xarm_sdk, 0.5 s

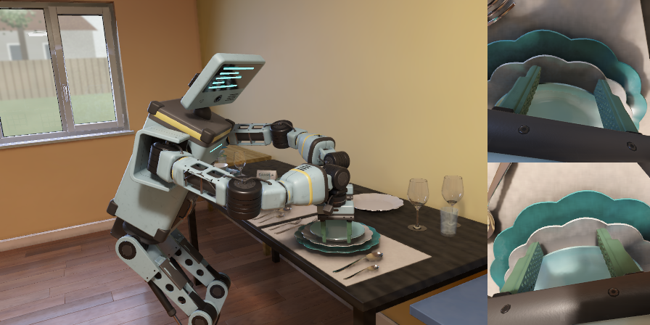R 607 -204 54, 1 6 -100, -100 3 -1, 65. L 615 -15 54, -1 -6 -100, 100 -3 0, 65. Base. Camera 584 -1403 566, -21 96 -21, 98 20 -7
right.set_servo_cartesian([607.4, -203.9, 53.8, -179.3, 3.4, -92.0])
right.set_gripper_position(505)
left.set_servo_cartesian([615.2, -14.6, 54.3, -179.8, 3.4, 88.1])
left.set_gripper_position(502)
base.move(0.0, 0.0, 0.0)

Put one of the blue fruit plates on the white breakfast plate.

right.set_servo_cartesian([605.2, -212.9, 57.3, -179.3, 4.0, -92.0])
right.set_gripper_position(497)
left.set_servo_cartesian([614.1, -5.8, 57.6, -179.9, 3.4, 88.5])
left.set_gripper_position(495)
base.move(0.0, 0.2, 0.0)
